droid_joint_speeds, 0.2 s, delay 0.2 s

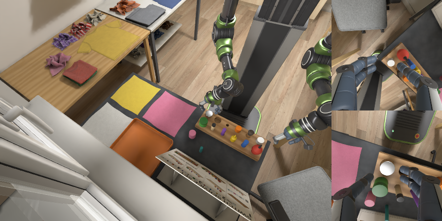R joints -27 -14 103 -40 -96 -80, 359 -158 92, 1 -1 -100, -27 96 -1, 57, tips 0 -38 145, 12 37 147, -12 37 147. L joints 8 -10 115 35 -86 120, 433 209 187, 0 0 -100, 57 -82 0, 45, tips 0 31 145, 12 -31 146, -12 -31 146. Torso joints 730. Base. Camera 933 -79 1000, -43 -29 -85, -46 88 -7

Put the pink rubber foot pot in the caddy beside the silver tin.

[0.01, 0.00, 0.01, 0.00, 0.00, -0.01, 0.54, 0.000, 0.000, 0.000, 0.000, 0.000, 0.000, 0.000, 0.000, 0.000, 0.00, 0.00, 0.00, 0.00, 0.00, 0.00, 0.64, 0.000, 0.000, 0.000, 0.000, 0.000, 0.000, 0.000, 0.000, 0.000, 0.000, 0.000, 0.000, 0.00]
